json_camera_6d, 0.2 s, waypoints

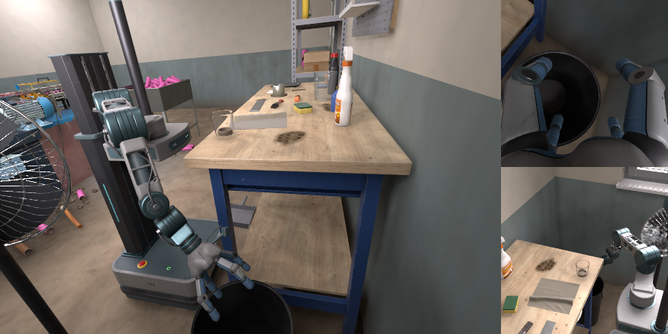R -55 352 695, 66 75 2, -46 43 -77, 148, tips 0 -84 158, 82 0 158, 0 83 158, -77 0 160. Camera 1195, -8 -89 -44
{"arm": {"position": [-0.055, 0.352, 0.695], "rotation": [0.590, -0.499, -0.634, -0.463, 0.434, -0.773], "gripper": 0.148, "thumb": [0.000, -0.084, 0.158], "index": [0.082, 0.000, 0.158], "middle": [0.000, 0.083, 0.158], "ring": [-0.077, 0.000, 0.160]}}

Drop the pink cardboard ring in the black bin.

{"arm": {"position": [-0.058, 0.325, 0.682], "rotation": [0.591, -0.499, -0.634, -0.463, 0.434, -0.773], "gripper": 0.160, "thumb": [0.000, -0.092, 0.158], "index": [0.093, 0.000, 0.158], "middle": [0.000, 0.093, 0.157], "ring": [-0.092, 0.000, 0.158]}}
